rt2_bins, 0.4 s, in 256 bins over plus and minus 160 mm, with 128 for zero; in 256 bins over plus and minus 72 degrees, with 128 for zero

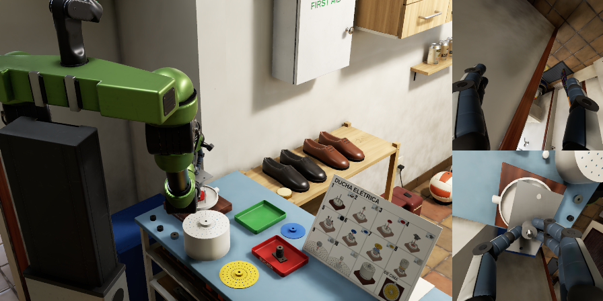R 622 -43 1055, -3 -1 -100, -99 12 3, 13, tips 0 -15 144, 12 15 146, -12 15 146. L 532 686 1112, 33 34 -88, -94 6 -33, 126, tips 0 75 145, 12 -74 147, -12 -74 147. Base. Camera -994 -765 2129, 82 30 -49, 34 -94 -2

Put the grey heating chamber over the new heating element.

0 128 128 104 128 128 128 255 128 128 128 128 128 128 128 128 128 128 128 128 128 128 128 0 128 128 128 128 128 128 128 128 128 128 128 128
